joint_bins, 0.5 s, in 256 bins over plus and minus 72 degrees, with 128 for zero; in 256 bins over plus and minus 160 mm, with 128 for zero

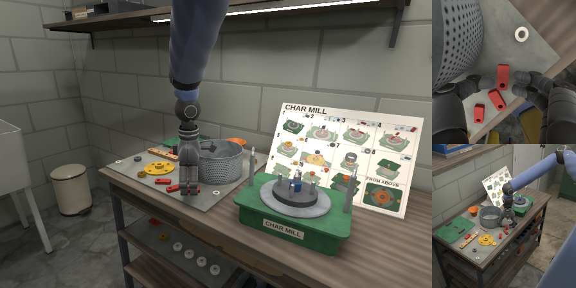R joints 101 33 -124 105 -60 2 -71, 737 -185 22, 1 0 -100, -64 -77 -1, 31, tips 0 -28 158, 15 26 160, -15 26 160. Torso joints 734. Base. Camera 351 -758 433, 61 71 -35, 76 -65 1

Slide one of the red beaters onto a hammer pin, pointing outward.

128 128 128 128 128 128 128 38 128 131 128 128 124 128 128 124 128 128 128 128 128
